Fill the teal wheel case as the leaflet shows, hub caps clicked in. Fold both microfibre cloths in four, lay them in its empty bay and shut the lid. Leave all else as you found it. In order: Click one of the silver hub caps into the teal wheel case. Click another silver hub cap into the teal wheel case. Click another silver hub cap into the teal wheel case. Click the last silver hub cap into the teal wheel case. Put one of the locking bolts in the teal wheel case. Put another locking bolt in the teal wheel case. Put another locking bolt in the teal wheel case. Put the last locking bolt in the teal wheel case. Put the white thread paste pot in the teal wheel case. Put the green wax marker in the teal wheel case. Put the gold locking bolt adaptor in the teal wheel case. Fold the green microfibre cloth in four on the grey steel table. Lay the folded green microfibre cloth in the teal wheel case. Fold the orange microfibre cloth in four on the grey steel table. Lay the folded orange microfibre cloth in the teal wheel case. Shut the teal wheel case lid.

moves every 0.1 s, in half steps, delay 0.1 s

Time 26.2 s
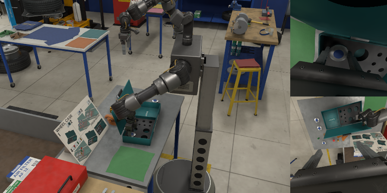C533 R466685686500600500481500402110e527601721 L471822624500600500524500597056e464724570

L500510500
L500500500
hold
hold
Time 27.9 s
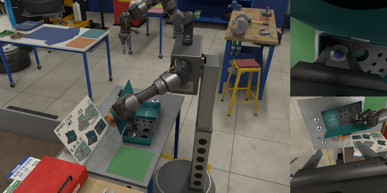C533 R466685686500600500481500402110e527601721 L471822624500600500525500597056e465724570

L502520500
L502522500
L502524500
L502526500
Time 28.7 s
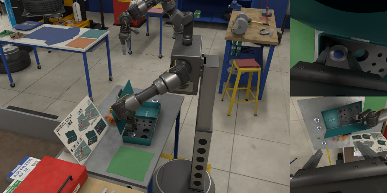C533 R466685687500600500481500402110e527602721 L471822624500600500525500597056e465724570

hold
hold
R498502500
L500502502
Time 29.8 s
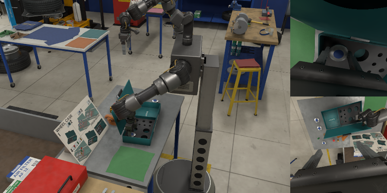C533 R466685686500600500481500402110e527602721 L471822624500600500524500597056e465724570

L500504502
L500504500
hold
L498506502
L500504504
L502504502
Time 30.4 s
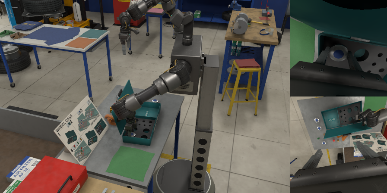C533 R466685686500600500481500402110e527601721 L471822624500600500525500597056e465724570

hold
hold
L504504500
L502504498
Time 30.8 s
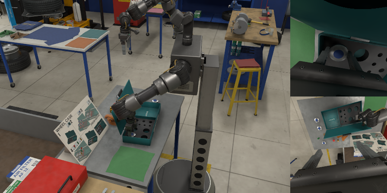C533 R466685686500600500481500402110e527602721 L471822624500600500524500597056e465724570

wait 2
L500506496
L498504496
L496504498
hold
L494506499
hold
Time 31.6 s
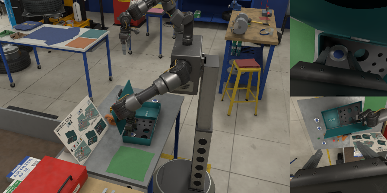C533 R466685687500600500481500402110e527602721 L471822624500600500524500597056e465724570

L494504501
L494504503
hold
L494504505
L496504504
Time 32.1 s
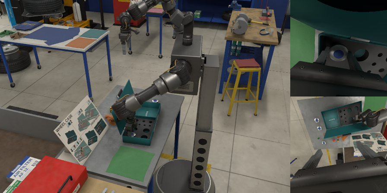C533 R466685686500600500481500402110e527602721 L471822624500600500525500597056e465724570

L499504506
hold
L500504504
L502504504
hold
L504504502
L504504500
hold
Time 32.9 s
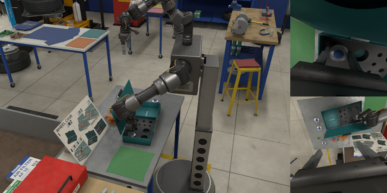C533 R466685686500600500481500402110e527602721 L471822624500600500524500597056e465724570

L502504498
hold
L500504496
L499504494
L497504494
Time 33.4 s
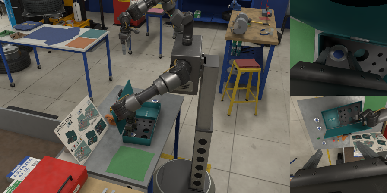C533 R466685687500600500481500402110e527602721 L471822624500600500525500597056e465724569

L496504496
L494506497
hold
L494504497
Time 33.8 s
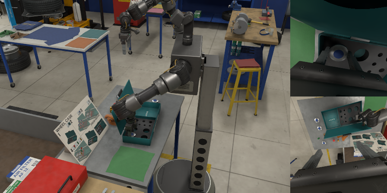C533 R466685687500600500481500402110e527601721 L471822624500600500525500597056e465724569

L492504499
L492506501
L494506503
L496504502
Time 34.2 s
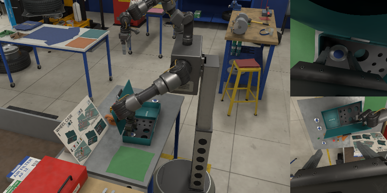C533 R466685686500600500481500402110e527601721 L471822624500600500525500597056e465724570

hold
L496504504
L498504504
L500504504
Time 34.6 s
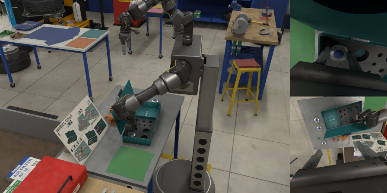C533 R466685686500600500481500402110e527602721 L471822624500600500525500597056e465724570

L500504502
L498504502
L498504504
hold
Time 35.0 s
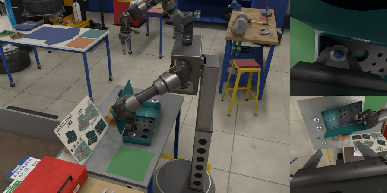C533 R466685686500600500481500402110e527602721 L471822624500600500524500597056e465725570

L500504502500502500500
L498504502500504500500
L498504504500500500500
L498504502500494500500
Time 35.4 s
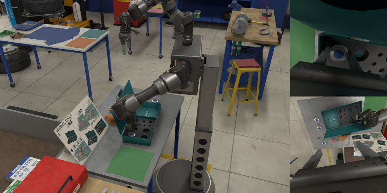C533 R466685686500600500481500402110e527602721 L471822624500600500526500597056e465724570

L500504502500492500500
L498504502500498500500
L498504502500506500500
L498504502500508500500
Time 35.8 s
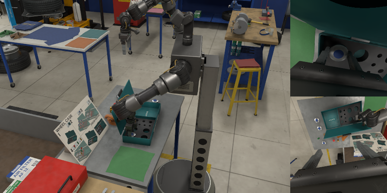C533 R466685686500600500481500402110e527602721 L471822624500600500523500597056e465725570

L498504504500504500500
L500504502500496500500
L500504502500494500500
L498504504500494500500
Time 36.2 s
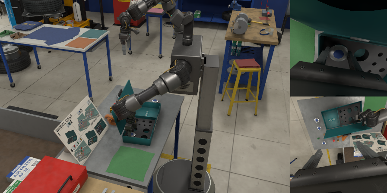C533 R466685686500600500481500402110e527602721 L471822624500600500525500597056e465725570

L500504504500500500500
L500504502500506500500
hold
hold
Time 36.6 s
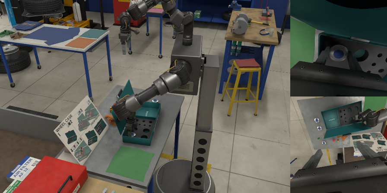C533 R466685686500600500481500402110e527602721 L471822624500600500524500597056e465725570

L502504500500498500500
L500504500500494500500
hold
L500506498500500500500
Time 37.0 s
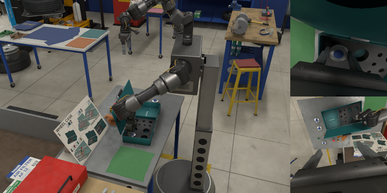C533 R466685686500600500481500402110e527602721 L471822624500600500524500597056e465725569

L498504498500506500500
L498504500500506500500
L498506500500500500500
L498506500500494500500
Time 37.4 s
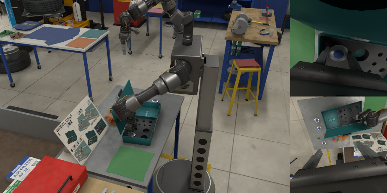C533 R466685687500600500481500402110e527602721 L471822624500600500526500597056e465725569

L498504500500494500500
L498504502500498500500
L498504502500504500500
L500506502500506500500
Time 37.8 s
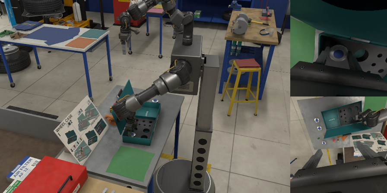C533 R466685686500600500481500402110e527602721 L471822624500600500523500597056e465725569

hold
L502504504500498500500
L502504502500494500500
L504504502500494500500
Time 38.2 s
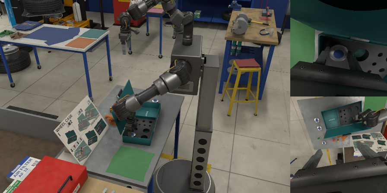C533 R466685686500600500481500402110e527602721 L471822624500600500525500597056e465725569

L502504500500500500500
L502504500500506500500
L502504500500508500500
L502504498500502500500
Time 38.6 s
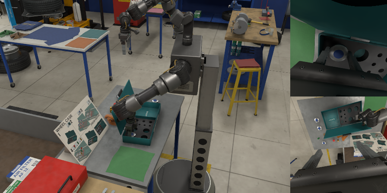C533 R466685686500600500481500402110e527602721 L471822624500600500524500597056e465725569

L502506496500496500500
L500506496500494500500
L498504496
L500504496500502500500
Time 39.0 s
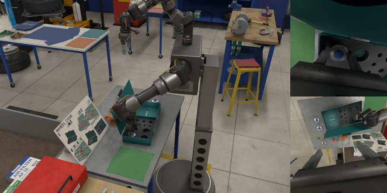C533 R466685687500600500481500402110e527601721 L471822624500600500524500597056e465725569

L498506496500506500500
L496506496
L496506498500498500500
L496504498500494500500
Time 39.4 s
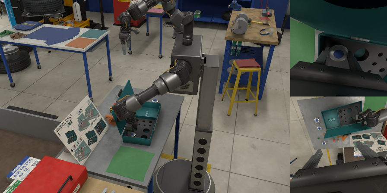C533 R466685687500600500481500402110e527602721 L471822624500600500526500597056e465725569

L494504499500494500500
L496506500500498500500
L496506502500504500500
L498504502500506500500
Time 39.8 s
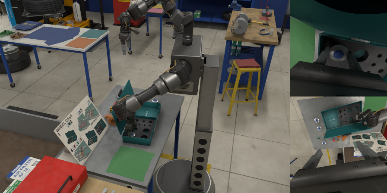C533 R466685686500600500481500402110e527602721 L471822624500600500523500597056e465725569

L498504504
hold
L501506506500498500500
L503504506500494500500
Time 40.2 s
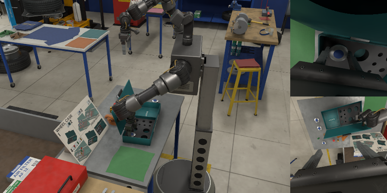C533 R466685686500600500481500402110e527602721 L471822624500600500526500597056e465725570

L502504504
L502504504500500500500
L504504504500506500500
hold
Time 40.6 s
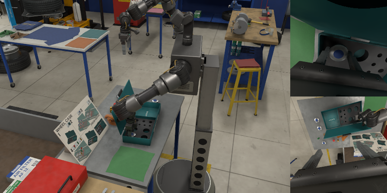C533 R466685686500600500481500402110e527602721 L471822624500600500523500597056e465725570

L504504502
L506504499
hold
L504504500
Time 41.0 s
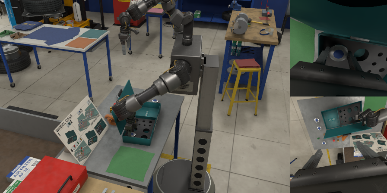C533 R466685686500600500481500402110e527602721 L471822624500600500525500597056e465725569

L502504498500498498500
L502504498500494500500
L500504498500494500500
L500504498500500500500
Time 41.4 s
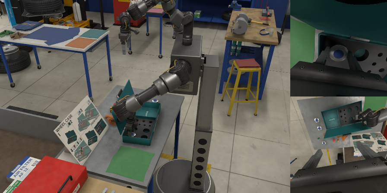C533 R466685687500600500481500402110e527602721 L471822624500600500524500597056e465726569

L500506498500506500500
L498506498500506500500
L498504498500502500500
L498504498500496500500
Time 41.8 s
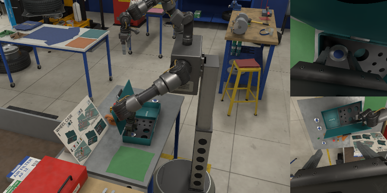C533 R466685687500600500481500402110e527601721 L471822624500600500526500597056e466725569

L498504498500494500500
L498506498
L498506498500502500500
L498504498500506500500
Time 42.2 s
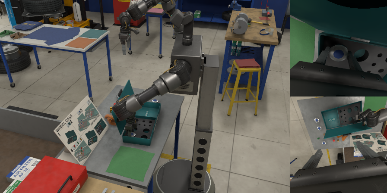C533 R466685686500600500481500402110e527602721 L471822624500600500523500597056e466726569

L500504498
L500504498500500500500
L498506498500494500500
L500506498500494500500
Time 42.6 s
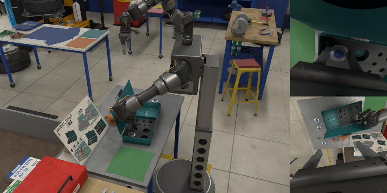C533 R466685686500600500481500402110e527602721 L471822624500600500525500597056e466726569

L500504498
L500504498500504500500
L500504498500506500500
L500506498
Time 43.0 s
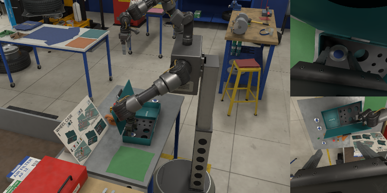C533 R466685686500600500481500402110e527602721 L471822624500600500524500597056e466726569

L500506498500496500500
L500504498500492500500
L500504498500496500500
L498504498500504500500
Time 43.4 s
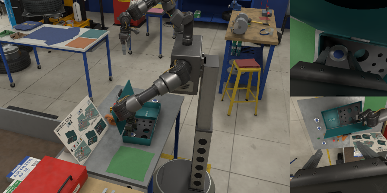C533 R466685687500600500481500402110e527602721 L471822624500600500523500597056e466726569

L498506500500508500500
hold
L498504500500498500500
L498504502500492500500
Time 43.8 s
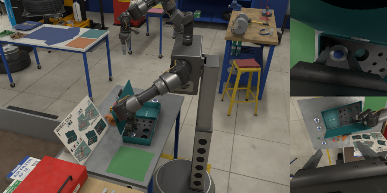C533 R466685686500600500481500402110e527602721 L471822624500600500526500597056e466726569

hold
L500504502500500500500
L500504504500506500500
L502504502500506500500
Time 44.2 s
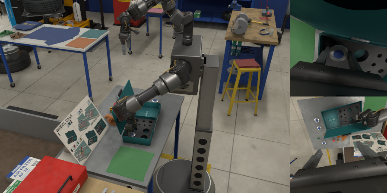C533 R466685686500600500481500402110e527602721 L471822624500600500523500597056e466726569

hold
L502506502500500500500
L502504502500496500500
L504504500500494500500
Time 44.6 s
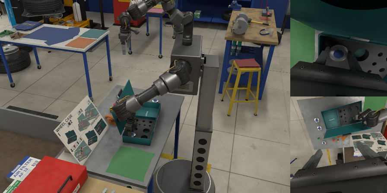C533 R466685686500600500481500402110e527602721 L471822624500600500525500597056e466726569

L502504498
L500504498500502500500
L500504500500506500500
L500504498500506500500
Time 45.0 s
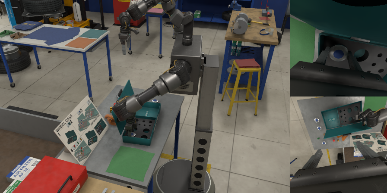C533 R466685686500600500481500402110e527602721 L471822624500600500523500597056e466726569

L498506496500500500500
L496504498500494500500
hold
L496506498500498500500
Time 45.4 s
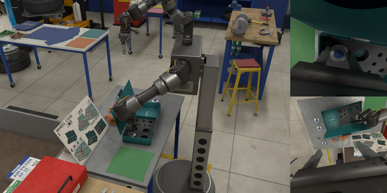C533 R466685687500600500481500402110e527602721 L471822624500600500525500597056e466726569

L496506500500504500500
L496504500500506500500
hold
L496504500500500500500
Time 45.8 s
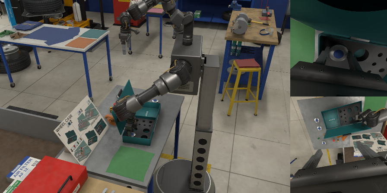C533 R466685686500600500481500402110e527602721 L471822624500600500525500597056e466726569

hold
hold
L496502500500498500500
L496500500
L496498500
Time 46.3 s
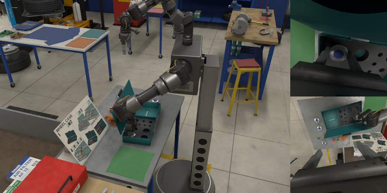C533 R466685686500600500481500402110e527602721 L471822624500600500525500597056e466726569

hold
L496496500500498502500
hold
hold
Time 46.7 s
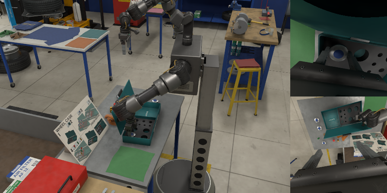C533 R466685686500600500481500402110e527602721 L471822624501600500525500597056e466726569

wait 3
L496496502
L496494502
hold
L496496500
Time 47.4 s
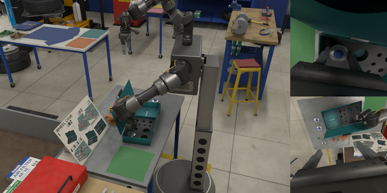C533 R466685686500600500481500402110e527602721 L471821624501600500524500597056e466726569

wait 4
L498500500
L498502500
hold
hold
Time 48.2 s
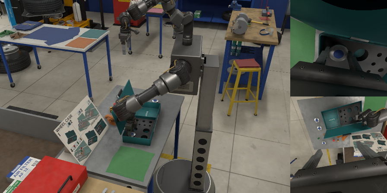C533 R466685686500600500481500402110e527602721 L471821624500600500524500597056e466726569

hold
L498500500500500502510
L498500500500500502508
hold
hold
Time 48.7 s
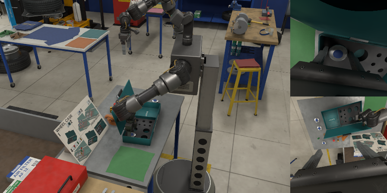C533 R466685686500600500481500402110e527602721 L471821624499600500524500597064e466726569

hold
hold
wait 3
L502498500502502498500
L504496500
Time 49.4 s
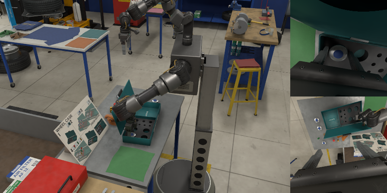C533 R466685686500600500481500402110e527602721 L470821624499600500524500597064e466726569

L502496500
hold
hold
hold
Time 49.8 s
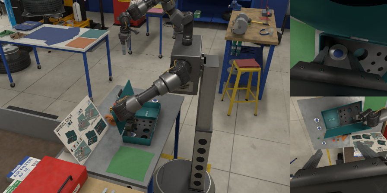C533 R466685686500600500481500402110e527602721 L471821624500600501525499597064e466726568

L500500500500500500460
L500500500500500500460
L500500500500500500460
L500500500500500500460
L502498500500500500490
